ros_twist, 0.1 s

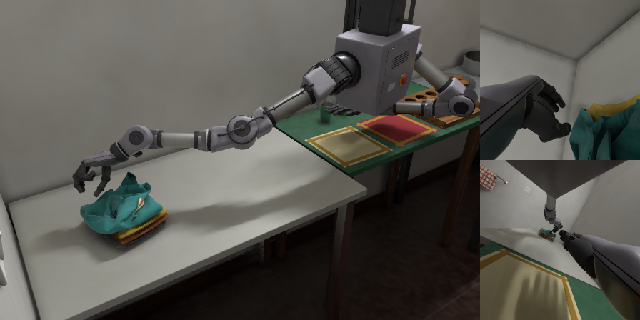R 108 -39 862, 9 60 -80, 36 72 59, 29, tips 55 104 74, 30 143 97, 5 154 102, -20 144 98, -44 122 85. L 422 931 924, -13 58 -80, -84 -50 -23, 30, tips 15 -24 124, 22 -70 126, 5 -69 125, -11 -40 66, -27 -37 59. Base. Camera -676 1438 1703, 58 -63 -52, -74 -67 -2

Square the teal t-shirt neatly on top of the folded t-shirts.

right_twist: {linear: {x: 0.000, y: 0.000, z: 0.000}, angular: {x: 0.00, y: 0.00, z: 0.00}}
right_gripper: {position: 0.029}
right_thumb: {thumb_x: 0.000, thumb_y: 0.000, thumb_z: 0.000}
right_index: {index_x: 0.000, index_y: 0.000, index_z: 0.000}
right_middle: {middle_x: 0.000, middle_y: 0.000, middle_z: 0.000}
right_ring: {ring_x: 0.000, ring_y: 0.000, ring_z: 0.000}
right_little: {little_x: 0.000, little_y: 0.000, little_z: 0.000}
left_twist: {linear: {x: 0.010, y: 0.010, z: -0.016}, angular: {x: 0.12, y: 0.20, z: -0.17}}
left_gripper: {position: 0.030}
left_thumb: {thumb_x: 0.000, thumb_y: 0.000, thumb_z: 0.000}
left_index: {index_x: 0.000, index_y: 0.000, index_z: 0.000}
left_middle: {middle_x: 0.000, middle_y: 0.000, middle_z: 0.000}
left_ring: {ring_x: 0.000, ring_y: 0.000, ring_z: 0.000}
left_little: {little_x: 0.000, little_y: 0.000, little_z: 0.000}
cmd_vel: {linear: {x: 0.000, y: 0.000}, angular: {z: 0.00}}
